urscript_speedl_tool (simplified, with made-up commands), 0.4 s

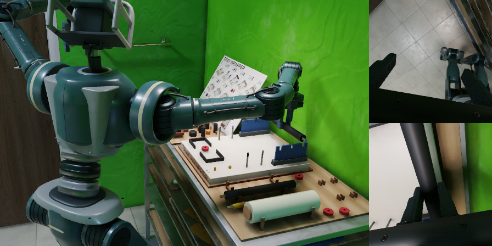R 387 513 1282, 0 100 0, 95 0 33, 25. L -447 312 1570, 0 100 0, 86 0 -51, 110. Base. Camera 640, 1 37 93, 100 -3 0

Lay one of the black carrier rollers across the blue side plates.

right: speedl(in_tool([-0.001, 0.000, 0.024, 0.00, 0.00, 0.00]), a=5)
right: rq_move(224)
left: speedl(in_tool([0.000, 0.000, 0.000, 0.00, 0.00, 0.00]), a=5)
left: rq_move(0)
set_base([0.000, 0.000, 0.000])
